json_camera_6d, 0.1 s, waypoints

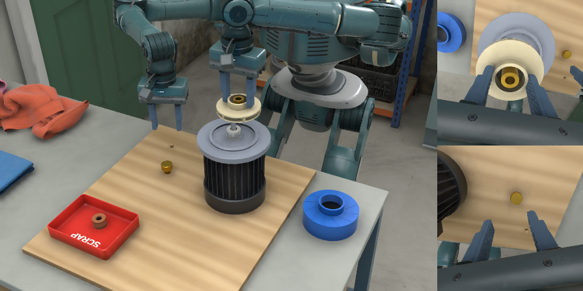R -126 -52 1383, 3 81 59, -99 -4 12, 49. L 43 -102 1231, 3 81 59, -88 -26 40, 47. Base. Camera 936, -3 -81 -59
{"right": {"position": [-0.126, -0.052, 1.383], "rotation": [-0.120, 0.587, -0.800, -0.992, -0.044, 0.117], "gripper": 0.049}, "left": {"position": [0.043, -0.102, 1.231], "rotation": [-0.478, 0.530, -0.700, -0.877, -0.257, 0.405], "gripper": 0.047}, "base": [0.000, 0.000, 0.000]}

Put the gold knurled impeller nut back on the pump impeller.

{"right": {"position": [-0.137, 0.001, 1.432], "rotation": [-0.032, 0.589, -0.808, -0.999, 0.009, 0.047], "gripper": 0.049}, "left": {"position": [0.031, -0.104, 1.237], "rotation": [-0.478, 0.529, -0.702, -0.878, -0.255, 0.405], "gripper": 0.038}, "base": [-0.001, 0.000, 0.000]}
